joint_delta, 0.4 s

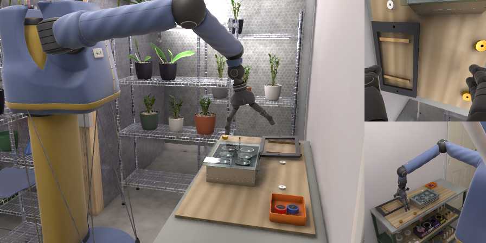R joints 100 12 -115 93 -66 -6 -6, 837 54 112, 26 -2 -97, -96 5 -26, 152, tips 0 -105 168, 15 104 170, -15 104 170. Torso joints 751. Base. Camera 870 -1510 551, -21 94 -26, 98 22 -1

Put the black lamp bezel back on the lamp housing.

R477447498302487638370500i500500500m500500500 B500500500
